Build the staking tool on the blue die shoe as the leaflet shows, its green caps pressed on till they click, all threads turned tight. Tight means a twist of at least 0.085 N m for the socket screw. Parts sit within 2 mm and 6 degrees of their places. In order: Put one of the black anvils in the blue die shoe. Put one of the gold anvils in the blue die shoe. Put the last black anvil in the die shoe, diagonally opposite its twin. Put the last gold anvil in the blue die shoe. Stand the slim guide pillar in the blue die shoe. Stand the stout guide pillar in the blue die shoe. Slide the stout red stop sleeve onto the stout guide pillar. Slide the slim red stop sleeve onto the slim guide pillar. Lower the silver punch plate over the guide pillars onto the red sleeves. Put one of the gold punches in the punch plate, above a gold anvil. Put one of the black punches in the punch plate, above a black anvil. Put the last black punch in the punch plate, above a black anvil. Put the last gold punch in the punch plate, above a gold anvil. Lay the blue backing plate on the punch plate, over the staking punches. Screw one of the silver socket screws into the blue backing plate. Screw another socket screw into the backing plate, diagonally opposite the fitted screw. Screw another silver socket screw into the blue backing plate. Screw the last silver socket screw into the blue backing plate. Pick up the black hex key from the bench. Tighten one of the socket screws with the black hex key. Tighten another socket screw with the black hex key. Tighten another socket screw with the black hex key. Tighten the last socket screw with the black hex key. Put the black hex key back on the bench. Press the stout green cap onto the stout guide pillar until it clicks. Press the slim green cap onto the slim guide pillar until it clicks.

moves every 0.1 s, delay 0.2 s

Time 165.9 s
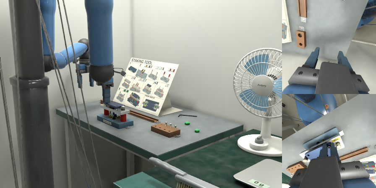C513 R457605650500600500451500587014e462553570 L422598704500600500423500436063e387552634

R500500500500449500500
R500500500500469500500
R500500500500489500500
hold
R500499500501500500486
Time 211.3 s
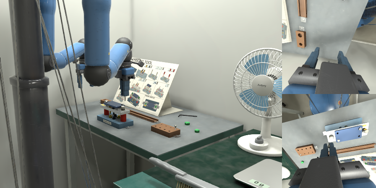C513 R481592628501600500438500579009e460553554 L422598704500600500423500436063e387552634

R495519502
R499513500
R500505500
hold
hold
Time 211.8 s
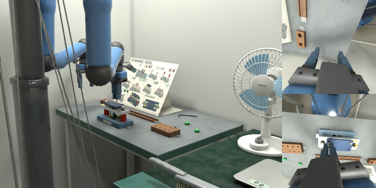C513 R471597633500600500418500557009e461553554 L422598704500600500423500436063e387552634

hold
R499501500
R499503500
R499504500
R500505500
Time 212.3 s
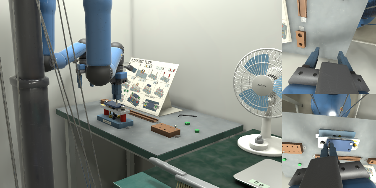C513 R471598633500600500418500557009e461553554 L422598704500600500423500436063e387552634

R500505500
R500505500
R500506500
R500506500
R500505500
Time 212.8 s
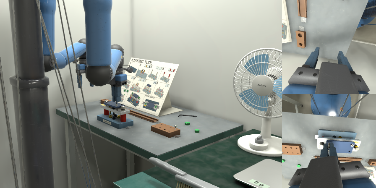C513 R471600633500600500418500557009e461553554 L422598704500600500423500436063e387552634

R500505499
R500505500
R500505500
R500504500
hold
